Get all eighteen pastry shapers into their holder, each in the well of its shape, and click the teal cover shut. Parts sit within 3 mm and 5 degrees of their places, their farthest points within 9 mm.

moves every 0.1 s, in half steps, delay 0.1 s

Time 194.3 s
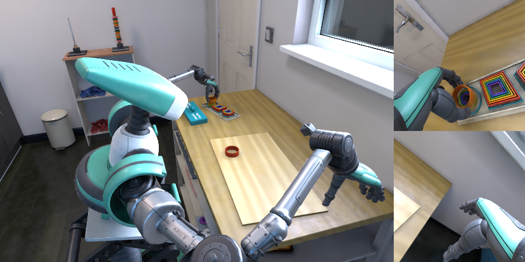C529 R590624378500600500597500525096t515488623i521606624m504606625r487607622l472604602e506606320 L512657632499600500429499429051t515487625i524422626m506421626r490459563l479460557e435614557

L500514500
L500516498
L498516498
L498516500
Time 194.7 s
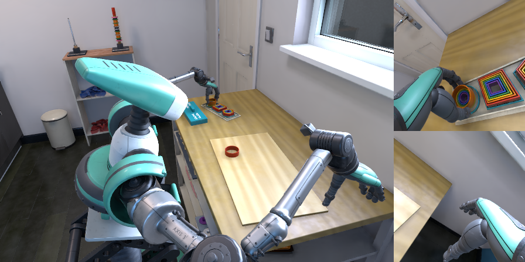C529 R590624378500600500597500525096t515488623i521606624m504606625r487607622l472604602e506606320 L512660631499600500429499429051t515487625i524422626m506421626r490459563l479460557e435615557

L500514500
L500510500
L500506500
L498504500
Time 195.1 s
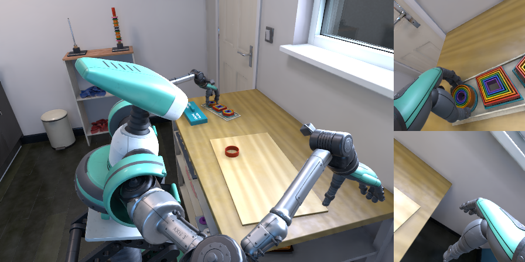C529 R590624378500600500597500525096t515488623i521606624m504606625r487607622l472604602e506606320 L512663631499600500429499429051t515487625i524422626m506421626r490459563l479460557e435615557

hold
L500500500
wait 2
Lt500498500
L500498500t500499500
Lt500501500i500499500m500499500
Lt500502500i500498500m500498500
Lt500502500i500497500m500497500
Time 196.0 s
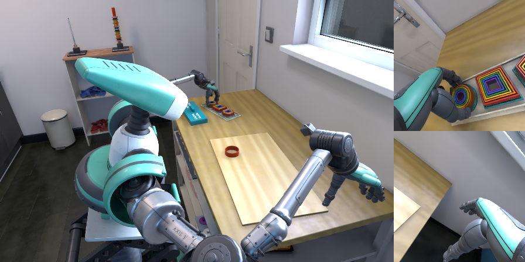C529 R590624378500600500597500525096t515488623i521606624m504606625r487607622l472604602e506606320 L512664632499600500429499429052t515488625i524421626m506421626r490459563l479460557e435616557

L498496500t500503500i500497500m500497500
L498488500t500505500i500493500m500494500r500500501l500500501
L500476498t500501500i500496500m500497500r500500502l500500502
L501460490t500505500i500493500m500493500
L502450474500502500500r500501501
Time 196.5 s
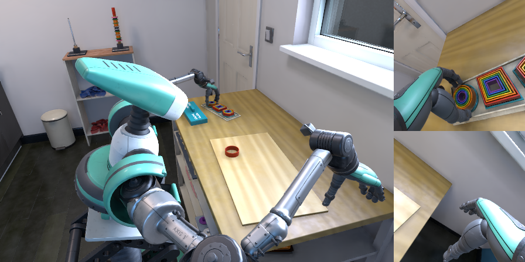C529 R590624378500600500597500525096t515488623i521606624m504606625r487607622l472604602e506606320 L512662631499600500429500429062t515492625i524415626m506415626r490459564l479460558e435615557

L506458446500504500500r500501501l500501501
L511472421498504500500
L512486403498506500500
L513494393498506500500
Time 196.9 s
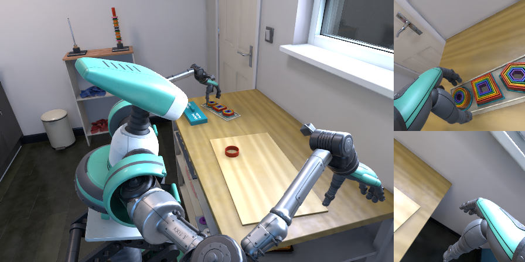C529 R590624378500600500597500525096t515488623i521606624m504606625r487607622l472604602e506606320 L514653621499600500428500431071t515496625i524410626m506410626r490460566l479461559e428614557

L513500389498506500500
L513500391498506500500
L513500391498506500500
L513502391498506502500
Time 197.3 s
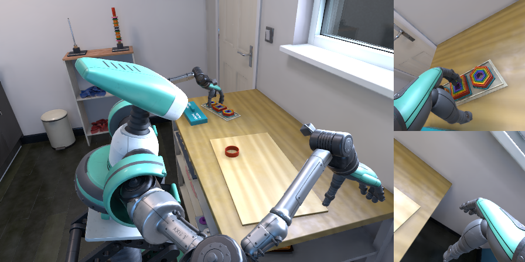C529 R590624378499600500597501525096t515488623i521606624m504606625r487607622l472604602e506606320 L517652599500600500425500434071t515496625i524410626m506410626r490460566l479461560e419614556

L513502391498506502500
L515500391498506500500
L513500391498506500500
L513500393498508500500
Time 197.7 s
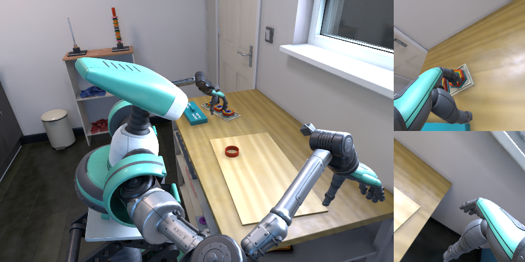C529 R590624378499600500597501525096t515488623i521606624m504606625r487607622l472604602e506606320 L520652576500600500423500437071t515496625i524410626m506410626r490460566l479461560e417614555

L513500393500508500500
L515500393500506500500
L513500393498506500500
L513500393498506500500
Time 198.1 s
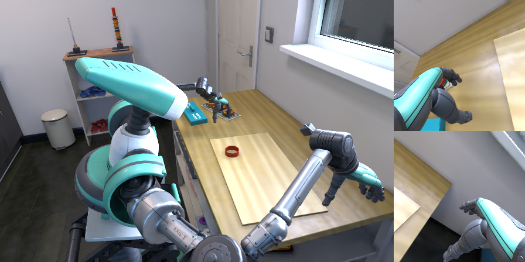C529 R590624378500600500597500525096t515488623i521606624m504606625r487607622l472604602e506606320 L523652553501600500420501440071t515496625i524410626m506410626r490460566l479461560e420614556

L513498395500506500500e552494505
L513500395500506500500e560486504
L515498395500506500500
L513500395498506502500
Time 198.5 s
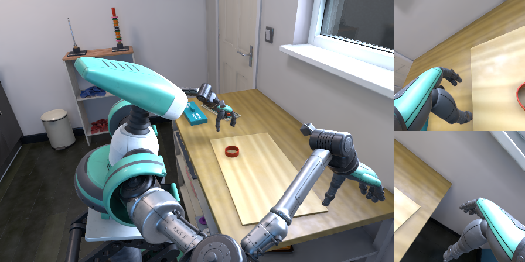C529 R590623378500600500597500525096t515488623i521606624m504606625r487607622l472604602e506606320 L527652531501600500417501444071t515496625i524410626m506410626r490460566l479461560e430613557

L513498397498506500500
L510502404500506500500
L509506418500506500500
L508510434
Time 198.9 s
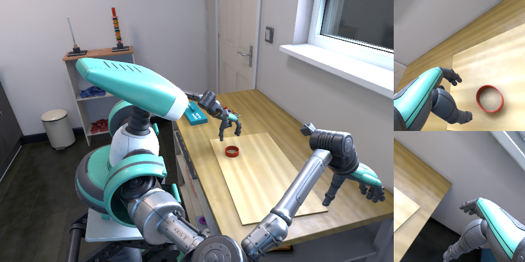C529 R590624378500600500597500525096t515488623i521606624m504606625r487607622l472604602e506607320 L530653509501600500415501447071t515496625i524410626m506410626r490460566l479461560e446611555

L507512454e539496491
L504512472500502500500e525494492
L501508488
hold
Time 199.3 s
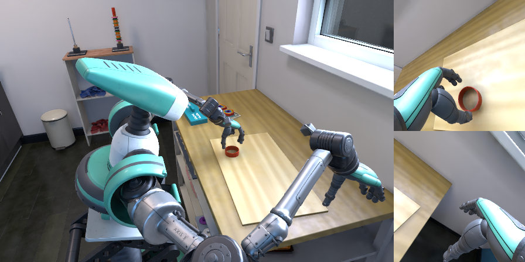C529 R590624378500600500597500525096t515488623i521606624m504606625r487607622l472604602e506606320 L531655498501600500414501449071t515496625i524410626m506410626r490460566l479461560e456611553

hold
hold
L500510500
L498522498
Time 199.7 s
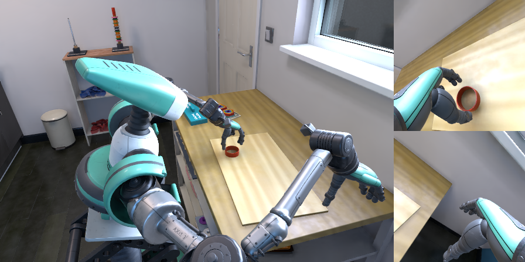C529 R590624378500600500597501525096t515488623i521606624m504606625r487607622l472604602e506606320 L531656498501600500414501449071t515496625i524410626m506410626r490460566l479461560e456611552

L498528500
L500526500t500499500i500502500m500503500
L500520500t500496500i500504500m500505500
L500514500
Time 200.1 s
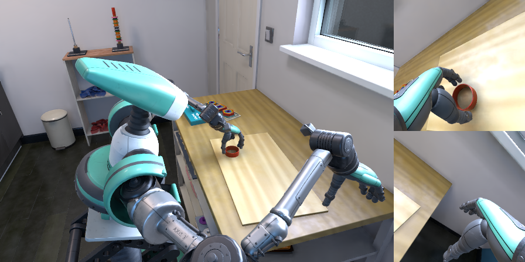C529 R590624378500600500597500525096t515488623i521606624m504606625r487607622l472604602e506606320 L531661498501600500414501450069t515496625i524411626m506411626r490460566l479461560e456613553

Lt500496500i500504500m500505500
Lt500497500i500504500m500505500
Lt500497500i500504500m500505500
Lt500501500i500504500m500502500
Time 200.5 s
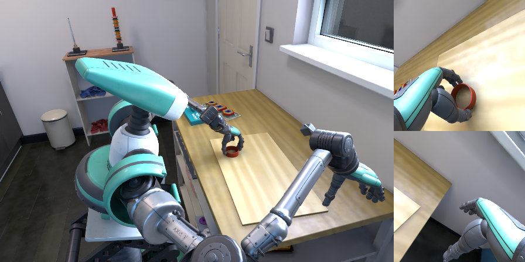C529 R590624378500600500597500525096t515488623i521606624m504606625r487607622l472604602e506606320 L531663498501600500414501450060t515492625i524417626m506417626r490460566l479461560e456613553

Li500505500m500500499
L500496500i500505500
L500488500t500497500i499500500m500502500r500500499
L500476502l500500499
L497460510r500499498l500499498
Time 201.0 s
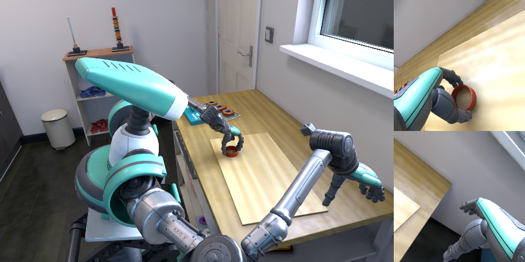C529 R590624378500600500597500525096t515488623i521606624m504606625r487607622l472604602e506606320 L531662498501600500414501449060t515494625i524420626m506418625r490460566l479461560e456613553

L496452524500498500500
L493460552500496500500t500498500
L489476579500496500500
L486488597500494500500
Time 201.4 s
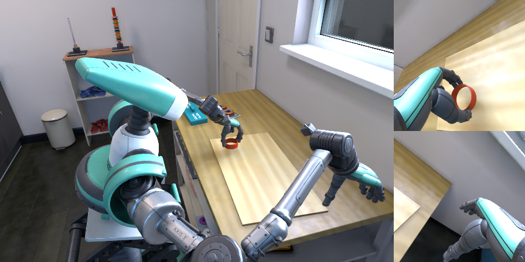C529 R590624378500600500597500525096t515488623i521606624m504606625r487607622l472604602e506606320 L531653503501600500414501448059t515493625i523419626m506419626r490459564l478460558e451611554

L485494603500494500500
L487500605500494500500
L487500607500494500500
L485500607500494500500
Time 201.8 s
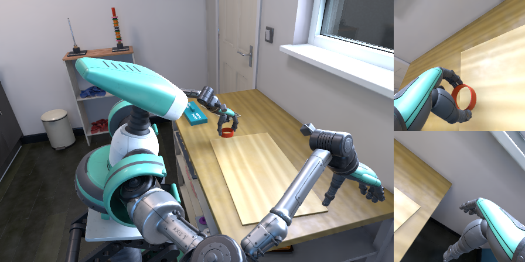C529 R590624378500600500597500525096t515488623i521606624m504606625r487607622l472604602e506606320 L527652525501600500417500445059t515493625i523419626m506419626r490459564l478460558e434613557

L485498607500494500500
L485500607500494500500
L487500607500494500500
L487500605500494500500
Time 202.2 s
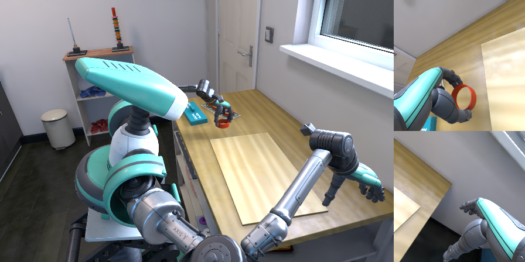C529 R590624378500600500597500525096t515488623i521606624m504606625r487607622l472604602e506606320 L524652548500600499419500441059t515493625i523419626m506419626r490459564l478460558e422614556

L487498605502494500500
L485498607502494498500
L485500607500494498500
L487500607500492500500
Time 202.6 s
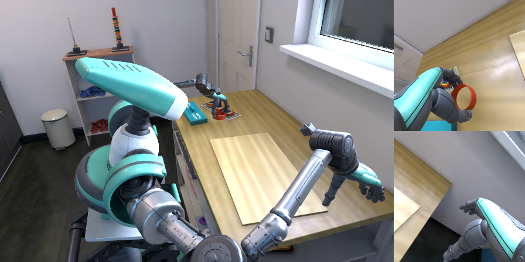C529 R590624378500600500597500525096t515488623i521606624m504606625r487607622l472604602e506606320 L521652571500600499421500438059t515493625i523419626m506419626r490459564l478460558e417614555

L487498607502492500500
L487500607502494500500
L487500607502494500500
L487498607500494500500
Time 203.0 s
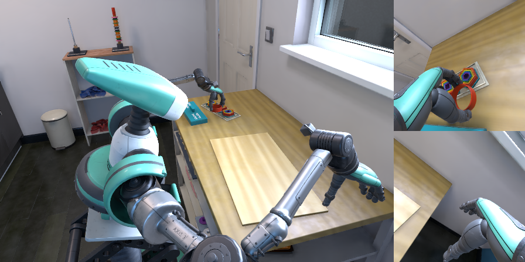C529 R590624378500600500597500525096t515488623i521606624m504606625r487607622l472604602e506606320 L518652593500600499425499434059t515493625i523419626m506419626r490459564l478460558e418614555

L485498605500494498500
L487500601502494498500
L488500595502494500500e542494505
L490504584502494500500e546490505
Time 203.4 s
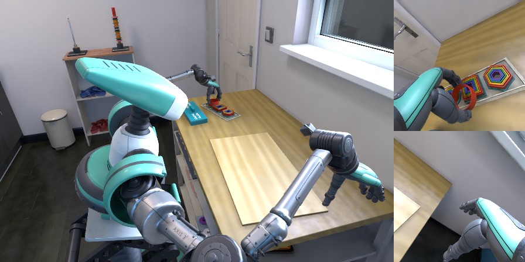C529 R590624378500600500597500525096t515488623i521606624m504606625r487607622l472604602e506606320 L514652616500600499427499431059t515493625i523419626m506419626r490459564l478460558e425615556

L491506568
L495512546
L498512526502498500500
L499508512
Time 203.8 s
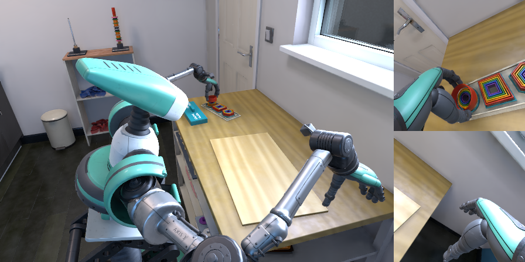C529 R590624378500600500597500525096t515488623i521606624m504606625r487607622l472604602e506607320 L512654630500600499429499429059t515493625i523419626m506419626r490459564l478460558e434613557

hold
hold
hold
L502502500502500502500
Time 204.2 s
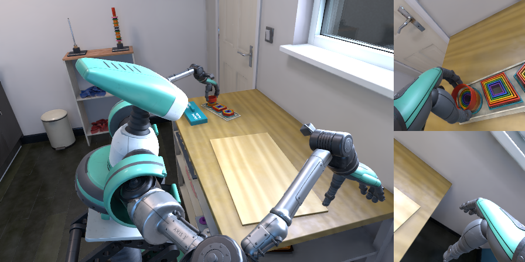C529 R590624378500600500597500525096t515488623i521606624m504606625r487607622l472604602e506606320 L512655632500600500430500429059t515493625i523419626m506419626r490459564l478460558e435614557

L504504498506500504500
L504506498506500504500
L502506498506500504500
L502506498
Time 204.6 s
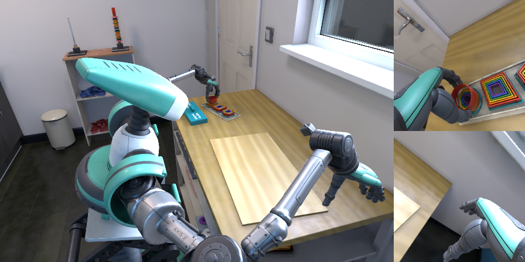C529 R590624378500600500597500525096t515488623i521606624m504606625r487607622l472604602e506607320 L513656632497600503430500429059t515493625i523419626m506419626r490459564l478460558e435614557

L500508500
L498510500
L498512500
L498514500
